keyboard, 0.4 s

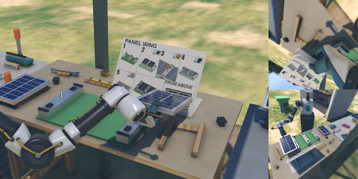R 103 648 1087, 43 -5 90, 2 100 5, 14, tips 16 34 124, 21 62 125, 4 63 124, -12 62 121, -27 61 108. Base. Camera 811, 1 47 88, 100 -2 0

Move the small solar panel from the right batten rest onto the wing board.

> d1 x14 B -63 80 0.0
